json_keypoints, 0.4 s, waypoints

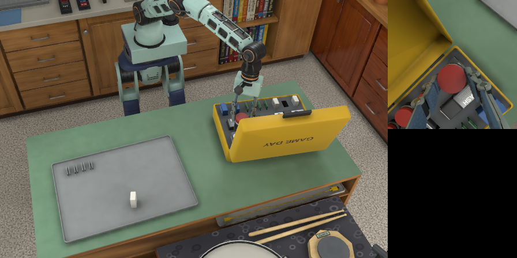R 664 198 1087, 13 -10 -99, -61 -80 0, 50. Base. Camera 1693 -384 2294, -63 24 -74, 33 94 2
{"arm": {"points": [648.4, 210.7, 1205.8, 685.2, 226.2, 1087.4, 642.8, 170.5, 1087.6]}, "base": [0.0, 0.0, 0.000]}

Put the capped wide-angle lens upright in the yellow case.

{"arm": {"points": [653.0, 266.3, 1163.9, 688.7, 278.3, 1045.9, 650.9, 229.9, 1045.5]}, "base": [0.0, -0.2, 0.000]}
